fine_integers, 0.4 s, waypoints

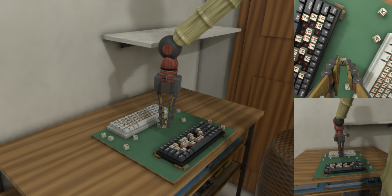R 461 326 78, 0 1 -100, 80 60 0, 14. Camera -173 912 512, 73 -57 -37, -61 -79 2
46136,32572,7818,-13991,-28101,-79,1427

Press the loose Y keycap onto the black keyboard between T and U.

43336,31536,7854,-22219,-22170,-66,1101
